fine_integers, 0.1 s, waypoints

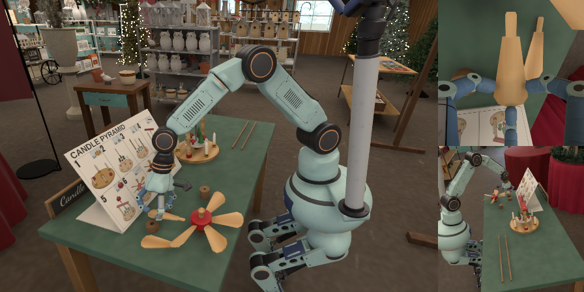R 515 258 55, 13 27 -95, 57 77 30, 44, tips 0 -31 133, 26 15 133, -25 14 132. Base. Camera 292 836 624, 4 -88 -47, -100 -6 2
51544,25786,5529,9498,29137,4718,4449,0,-3137,13295,2629,1531,13290,-2507,1446,13243,0,0,0

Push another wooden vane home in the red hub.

51075,26663,6494,7118,29530,7019,3013,0,-1638,12497,828,230,12090,-808,443,12243,6,63,0
